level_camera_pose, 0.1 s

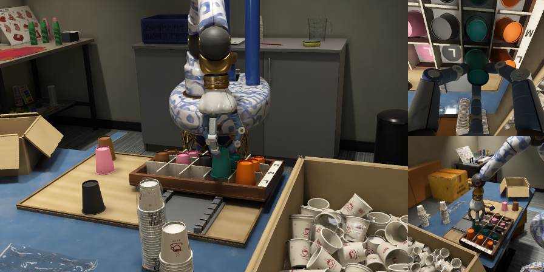R 20 416 1045, 1 99 -10, 68 -8 -73, 34, tips 0 -22 146, 22 14 146, -23 14 146. Base. Camera 546, -1 34 94, 100 4 0
R505604511501599490568492427034t500500500i500500500m500500500 B500500500

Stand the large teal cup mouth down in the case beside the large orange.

R505608511500599490568492427019t500502499i497498499m503498499
